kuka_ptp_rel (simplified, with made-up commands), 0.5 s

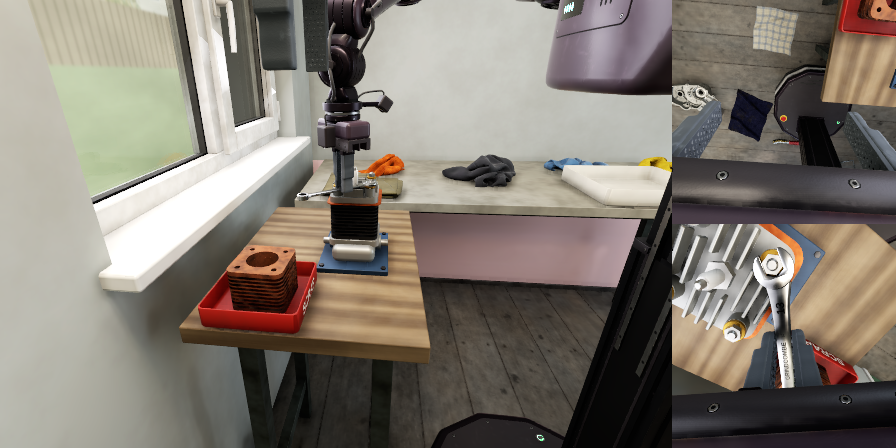R joints 99 32 -114 105 -70 3 124, 447 -122 189, -1 0 -100, -61 79 1, 13. L joints 143 45 -129 114 -78 33 151, 435 226 399, 0 0 -100, 0 -100 0, 110. Torso joints 838. Base. Camera 368 513 383, 14 -91 -40, -99 -14 -2

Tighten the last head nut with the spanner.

R: PTP_REL {A1 -0.46, A2 -2.60, A3 0.73, A4 -2.54, A5 -0.30, A6 0.68, A7 0.27}
R: GRIP(0.0)
L: PTP_REL {A1 0.11, A2 0.13, A3 0.03, A4 0.21, A5 -0.05, A6 -0.02, A7 0.08}
SET_base({forward -0.3, left 0.3, turn_left 0.09})
